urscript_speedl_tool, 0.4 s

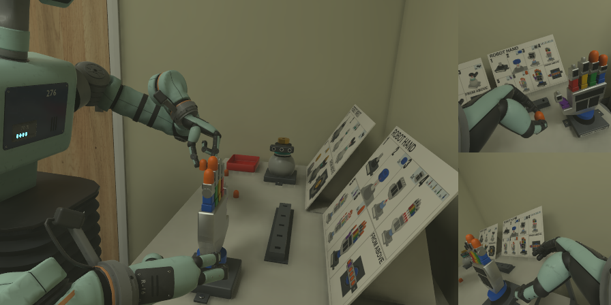R -46 259 409, 9 38 92, 99 -8 -7, 63, tips 12 1 104, 18 77 105, 3 77 105. L -46 224 736, -1 88 -47, -100 -1 2, 6, tips 13 -25 104, 13 -50 105, 6 -38 53. Base. Camera 411, 1 26 97, 100 -4 0

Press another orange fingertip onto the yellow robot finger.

speedl(in_tool([0.000, 0.000, 0.000, 0.00, 0.00, 0.00]), a=5) # right
rq_move(53) # right
set_thumb([0.000, 0.000, 0.000]) # right
set_index([0.000, 0.000, 0.000]) # right
set_middle([0.000, 0.000, 0.000]) # right
speedl(in_tool([0.235, -0.048, -0.041, -0.14, 0.02, 0.26]), a=5) # left
rq_move(255) # left
set_thumb([0.000, 0.000, 0.000]) # left
set_index([0.000, 0.000, 0.000]) # left
set_middle([0.000, 0.000, 0.000]) # left
set_base([0.000, 0.000, 0.000])
